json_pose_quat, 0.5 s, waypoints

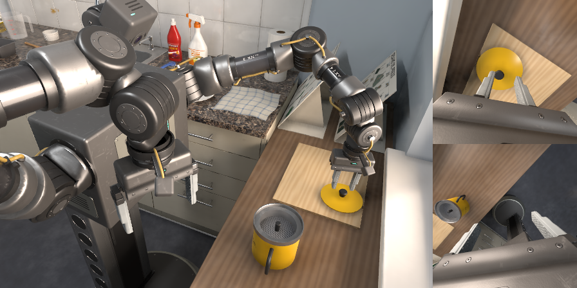R 326 -204 1199, 0 0 -100, -47 -88 0, 110. L 590 330 933, -1 0 -100, -94 -34 1, 42. Base. Camera 592 -495 1629, -38 70 -60, 88 48 1
{"right": {"position": [0.326, -0.204, 1.199], "rotation": [0.002, -0.970, 0.243, -0.001], "gripper": 0.110}, "left": {"position": [0.590, 0.330, 0.933], "rotation": [0.003, 0.820, -0.573, -0.002], "gripper": 0.042}, "base": [0.000, 0.000, 0.000]}

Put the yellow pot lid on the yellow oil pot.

{"right": {"position": [0.326, -0.205, 1.198]}, "left": {"position": [0.596, 0.346, 0.925], "rotation": [0.000, 0.820, -0.572, -0.002]}}
